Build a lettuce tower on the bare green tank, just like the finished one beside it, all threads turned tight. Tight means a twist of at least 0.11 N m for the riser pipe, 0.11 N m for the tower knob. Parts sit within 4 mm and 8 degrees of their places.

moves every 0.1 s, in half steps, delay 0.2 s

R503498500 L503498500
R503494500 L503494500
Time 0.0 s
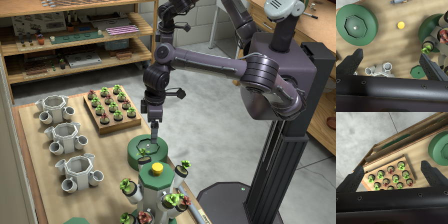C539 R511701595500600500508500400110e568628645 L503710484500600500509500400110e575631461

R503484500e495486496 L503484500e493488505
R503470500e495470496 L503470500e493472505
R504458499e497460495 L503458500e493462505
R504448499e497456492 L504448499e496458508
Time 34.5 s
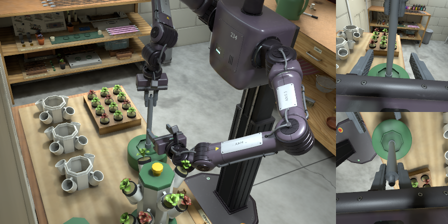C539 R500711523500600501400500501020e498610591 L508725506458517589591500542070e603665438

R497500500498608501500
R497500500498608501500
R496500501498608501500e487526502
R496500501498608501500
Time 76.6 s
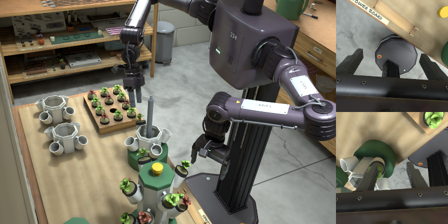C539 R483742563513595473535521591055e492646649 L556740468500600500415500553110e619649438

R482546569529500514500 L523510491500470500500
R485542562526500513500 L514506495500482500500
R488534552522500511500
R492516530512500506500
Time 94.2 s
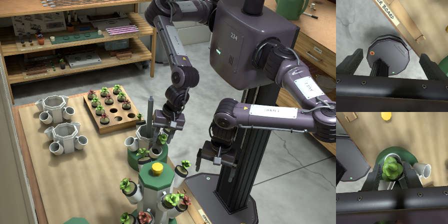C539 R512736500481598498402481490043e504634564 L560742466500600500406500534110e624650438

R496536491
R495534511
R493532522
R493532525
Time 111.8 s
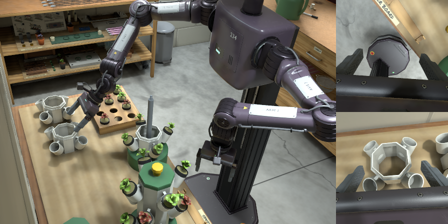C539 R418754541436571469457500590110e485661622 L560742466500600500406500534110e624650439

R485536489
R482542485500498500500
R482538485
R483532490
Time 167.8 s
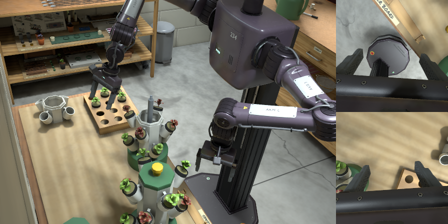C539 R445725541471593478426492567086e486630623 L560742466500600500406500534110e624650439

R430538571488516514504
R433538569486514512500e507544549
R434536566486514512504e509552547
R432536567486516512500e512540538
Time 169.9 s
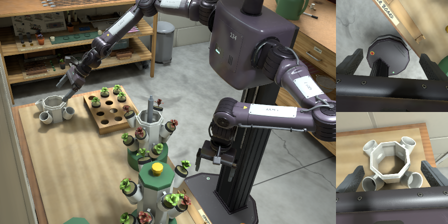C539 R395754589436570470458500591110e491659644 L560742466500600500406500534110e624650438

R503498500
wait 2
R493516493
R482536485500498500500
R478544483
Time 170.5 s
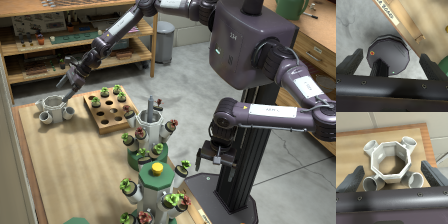C539 R394754589436570470458500591110e490660643 L560742466500600500406500534110e624650439

R478540486500498500500
R485532489
R487524492
R488522494
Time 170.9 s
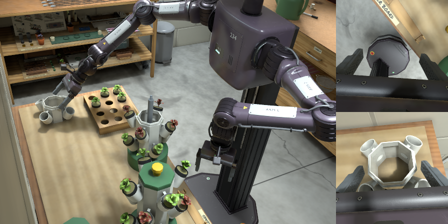C539 R389764585437571469456500590110e488668632 L559742466500600500406500534110e624650438

R488518494
R494510495
R500502500
hold
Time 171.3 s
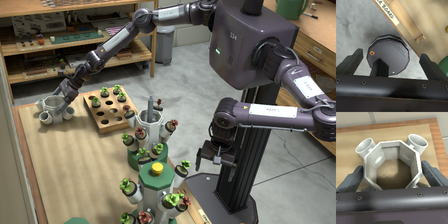C539 R386769583437571469456500590110e488674626 L560742466500600500406500534110e624650439

R504496502500500500460
R503496500500500500460
R503498500500500500460
R503498500500500500460
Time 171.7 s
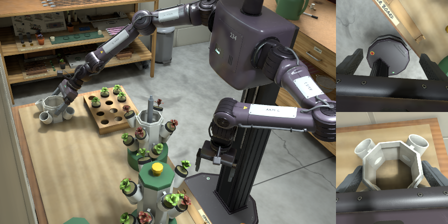C539 R386769584437571469456500590110e488674626 L560742466500600500406500534110e624650439

R503498500500500500490
R503498500500500500490
R503498500500500500490
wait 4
R508466497500496500500
R519434492500490500500
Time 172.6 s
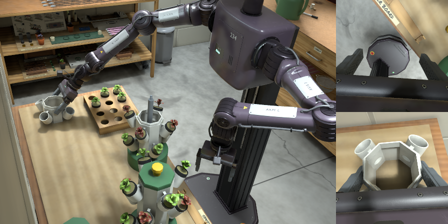C539 R386769583437571469456500590100e488674626 L560742466500600500406500534110e624650439

R535422483500478500500e497430548
R553430470500468500500e502440545
R560434463498464501500e508458546
R560438463498464501500e515466546
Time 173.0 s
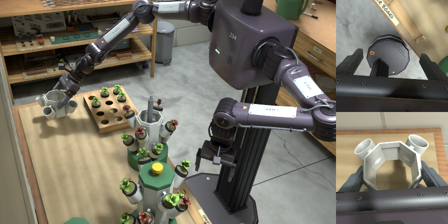C539 R393755579442571460443500582100e488660637 L560742466500600500406500534110e624650439

R560438463500462500500e514468537
R560438463500462500500e510468528
R560440463500462500500
R561440465500464500500
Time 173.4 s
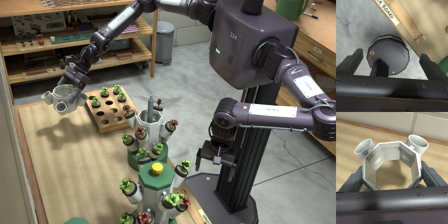C539 R406742571455571445422500563100e491653646 L560742466500600500406500534110e624650438

R562438466500464500500e511484519
R562440466500462500500e509488516
R562440466500462500500e505480507
R561438465498462501500e502474499
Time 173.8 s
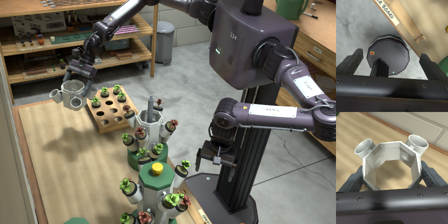C539 R419730563472571435408500539100e494648652 L560742466500600500406500534110e624650438

R562440466500462500500e499472496
R562440466500464500500e498474490
R563440468499464498500
R563442471499464498500
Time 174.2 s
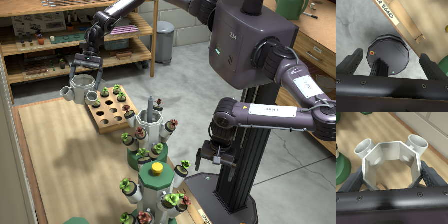C539 R432717556491571430401499512100e495642653 L560742466500600500406500534110e624650438

R561440469500464500500
R561442469500464500500
R563442471500462500500
R563442471500462500500
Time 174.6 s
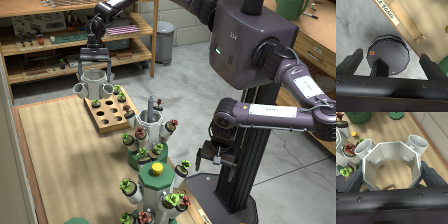C539 R446704549511571430401500484100e495636650 L560742466500600500406500534110e624650438

R563440471500464500500
R561442472500464500500
R561442472500464500500
R562444473500464500500
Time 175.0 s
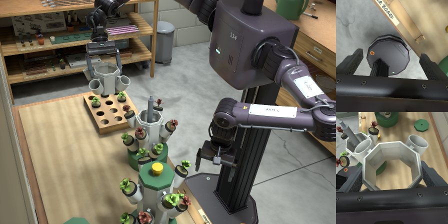C539 R459692542531571436410500457100e493629644 L560742466500600500406500534110e624650438

R564452472500464500500
R567460470499464498500
R570466470500464500500
R571474469500462500500
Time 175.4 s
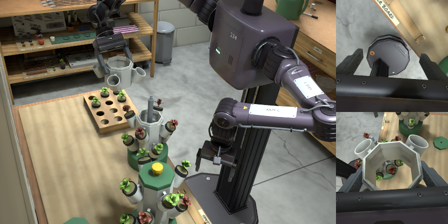C539 R473681535547571447425500434100e493621635 L560742466500600500406500534110e624650438

R573482468500462500500
R575490467500464500500
R576496466499464498500
R575508467497466500500
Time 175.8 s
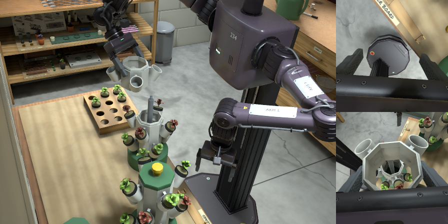C539 R489677528560571463447500415100e493615624 L560742466500600500406500534110e624650438

R556540475498474501500
R535574487500484500500
R515594497
R502600503500498500500
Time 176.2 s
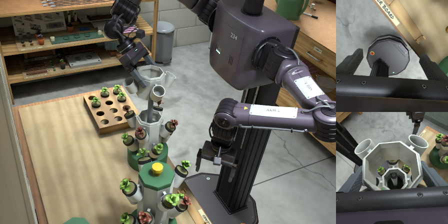C539 R501686521566571476466500406100e491616613 L560742466500600500406500534110e624650438

R499588506
R502568503
R504536502
hold
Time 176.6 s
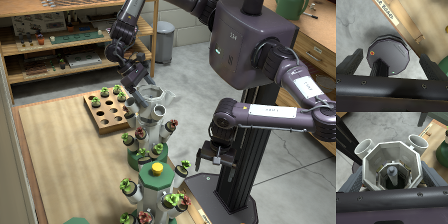C539 R501706521567571477467500406100e488625609 L559742466500600500406500534110e624650438

R501496504
hold
hold
hold
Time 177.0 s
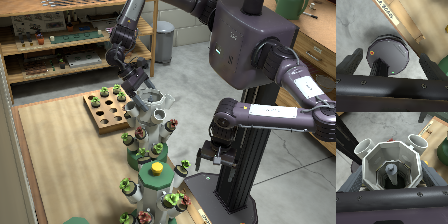C539 R502707521566571477467500406100e487625609 L560742466500600500406500534110e624650439

R501498504
R501498504
hold
R501498504
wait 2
R502506503499502498500
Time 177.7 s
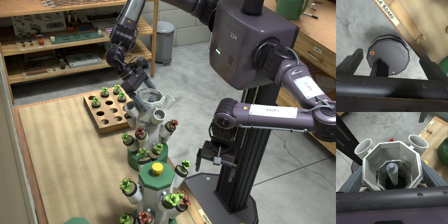C539 R501707522566571477467500406100e487625609 L560742466500600500406500534110e624650438

R503514500499504498500
R503514500
R502510503
R501510504
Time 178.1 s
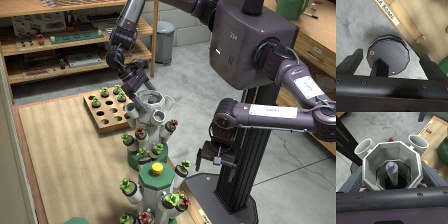C539 R501709521567570475465500406100e487627609 L560742466500600500406500534110e624650439

R502508503
hold
hold
R501498504
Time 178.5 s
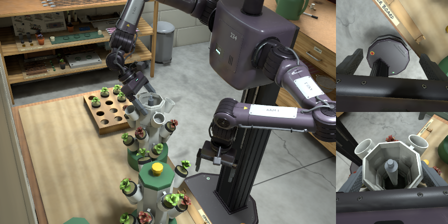C539 R502711521567570475465500406100e487628609 L560742466500600500406500534110e624650439

hold
R501498504500500500510
hold
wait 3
R501500502
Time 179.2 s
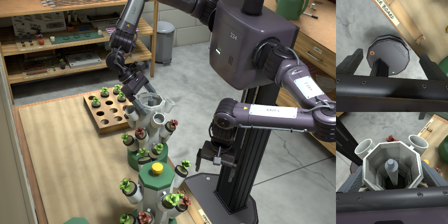C539 R502711522567570475465500406110e487628609 L560742466500600500406500534110e624650439

hold
hold
hold
R487470509
R471444518501502502500
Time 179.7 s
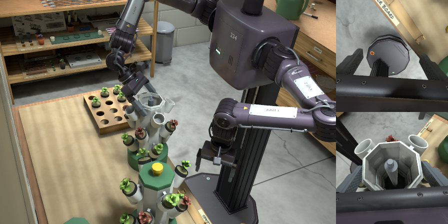C539 R501712521567570475465500406110e487628608 L560742466500600500406500534110e624650438

R461444535504508502500
R458462552508516504493
R461496566512522506500
R469526573515528507488
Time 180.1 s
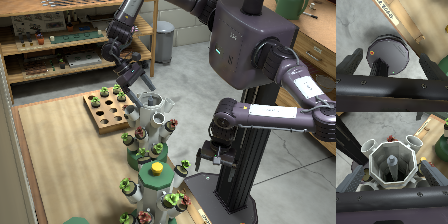C539 R495702526564572474461502408110e489621615 L560742466500600500406500534110e624650438

R473540573517530507500
R473542573517530507489e500524556
R474542574516530508500e500538563
R475542576516530508496e504538558
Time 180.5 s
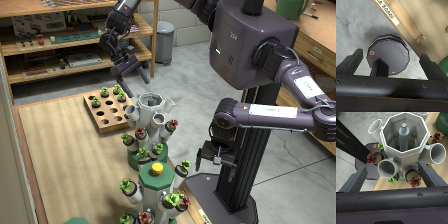C539 R487707542554578470442509419094e490623629 L560742466500600500406500534110e624650439

R474540574517532507500e508538556
R474540574517532507495e510534549
R474542574517530507500e512530545
R474542574516530508496e516530547
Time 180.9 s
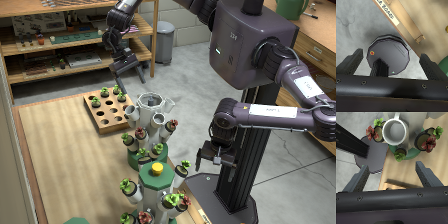C539 R481717558542585468423514437085e492632643 L560742466500600500406500534110e624650438

R474540574516530508500e518528543
R475540576517530507495e518530539
R475540576517530507500e518528536
R474540577517532507496
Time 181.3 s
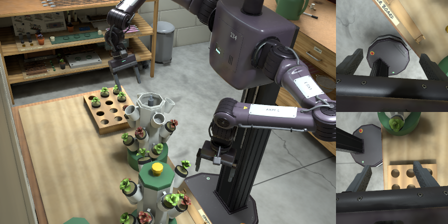C539 R475726574530591471410516459076e497638654 L560742466500600500406500534110e624650438

R472540576516530508500
R474540574516530508495
R475540576519532509500
R476538578519532509496
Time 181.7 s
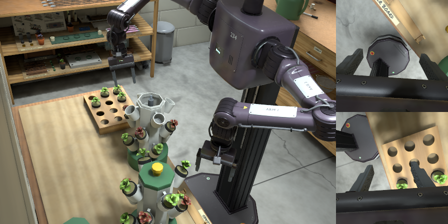C539 R469735591518596477403515483067e502643662 L560742466500600500406500534110e624650438

R475538576517530507500
R475540576516530508495e512520514
R475540576516530508500e511520512
R475538576517530507497
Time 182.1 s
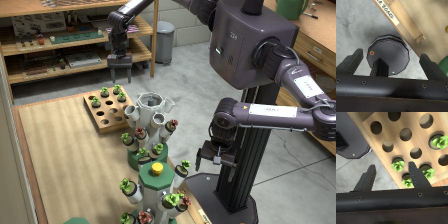C539 R463744608508599487401509509058e506647666 L560742466500600500406500534110e624650438

R477532568515528507500
R483526556512522506500
R491514533508512504500
hold
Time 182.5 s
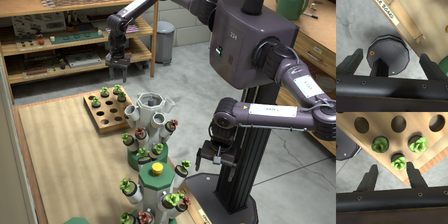C539 R457753624502600498405502531055e507649668 L560742466500600500406500534110e624650438

R503498500
hold
hold
hold
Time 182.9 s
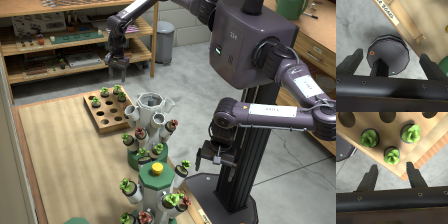C539 R457754627500600500406500534055e507649668 L560742466500600500406500534110e624650438

R503498498
R505498497
hold
hold
hold
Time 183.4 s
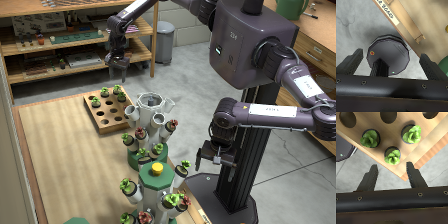C539 R457754626500600500406500534055e507649668 L560742466500600500406500534110e624650438

R503522500
R500546500
R500556500e482522481 Le496498498
R499554498e485522482
R500544500e486518483
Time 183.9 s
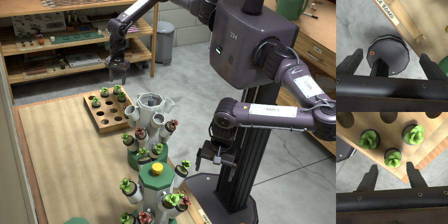C539 R457761626500600500406500534055e505652666 L560742466500600500406500534110e624650438

R502532499
R503526500
R503522500
R503514500
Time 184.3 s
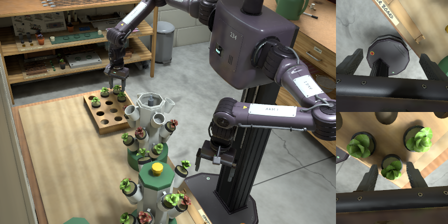C539 R457770626500600500406501534055e502655663 L560742466500600500406500534110e624649438

hold
hold
R502496499501500502495
hold
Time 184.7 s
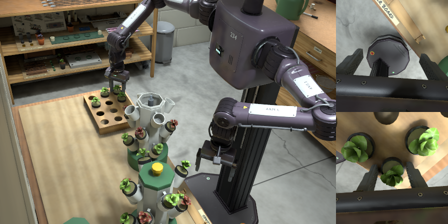C539 R457773626500600500406500534055e502656662 L560742466500600500406500534110e624649438

hold
R501498502
R501498502500500500495
hold
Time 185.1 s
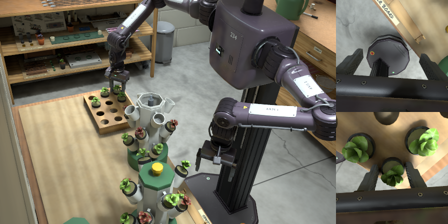C539 R457773626500600500406500534050e502656662 L560742466500600500406500534110e624649438

R503498500498500501495
hold
hold
hold
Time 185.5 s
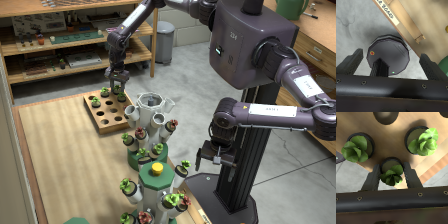C539 R457773626500600500406500534043e502655663 L560742466500600500406500534110e624649438

R500494500500502500495
R500488500
R503476500500500500500
R504462502
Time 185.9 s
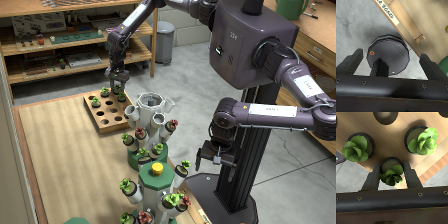C539 R456772626500600500406500535043e502655663 L560742466500600500406500534110e624649438

R503442500
R503422498
R508410490
R511408478499498498500
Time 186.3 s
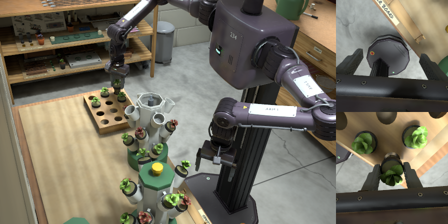C539 R457760626499600500406499534043e506652667 L560742466500600500406500534110e624649438

R519416455496496498500
R527428434495496496500
R532438424495496496500
R534442420493494497500e482482481
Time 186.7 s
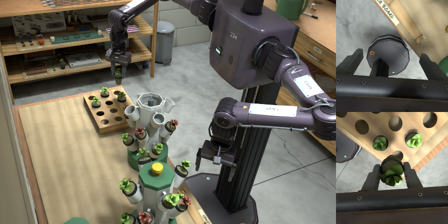C539 R460741617500600497405501532043e509649669 L560742466500600500406500534110e623649438

R534442420492494499500e479480478
R535442421492494499500e478482476
R537444420490492497500e476480473
R534442420488490496500e479474478
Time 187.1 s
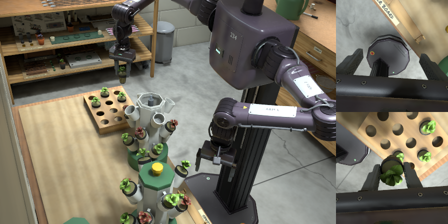C539 R467729599502600492404504528043e505645665 L560742466500600500406500534110e623649438

R533442418482488495500e483476475
R536442419481486494500e484480477
R536442419479484495500e485482479
R535442417477484494500e487482482
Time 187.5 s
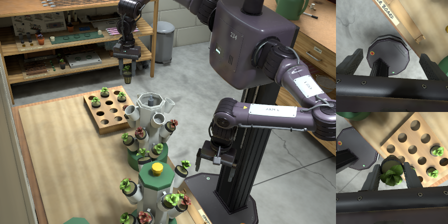C539 R475716581506598481402510518043e501640661 L560742466500600500406500534110e623650438

R537440417474482494500
R537440417474482494500
R537444417474482494500
R536454419477482494500
